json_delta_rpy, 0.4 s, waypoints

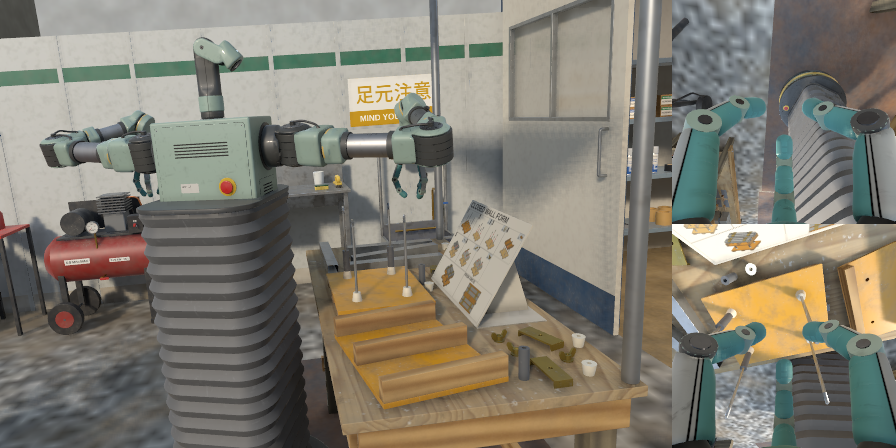R 224 -510 299, 1 0 -100, -89 45 -1, 40, tips 0 -28 146, 24 14 147, -24 14 146. L 349 422 314, 0 0 -100, 82 -57 0, 41, tips 0 28 146, 25 -14 147, -25 -14 147. Base. Camera -1277 -612 537, 95 22 -21, 21 -98 -7

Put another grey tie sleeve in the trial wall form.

{"right": {"position": {"x": 0.7, "y": -0.5, "z": -0.3}, "grip": 0.29, "thumb": {"thumb_x": 0.0, "thumb_y": 0.0, "thumb_z": 0.1}, "index": {"index_x": 0.1, "index_y": 0.1, "index_z": 0.0}, "middle": {"middle_x": 0.1, "middle_y": 0.0, "middle_z": 0.1}}, "left": {"position": {"x": 0.8, "y": -0.4, "z": 0.0}, "thumb": {"thumb_x": 0.0, "thumb_y": -0.2, "thumb_z": 0.0}, "index": {"index_x": 0.9, "index_y": -0.3, "index_z": 0.2}, "middle": {"middle_x": -0.2, "middle_y": 0.3, "middle_z": 0.0}}, "base": {"forward": -116.1, "left": -39.0, "turn_left": 0.0}}
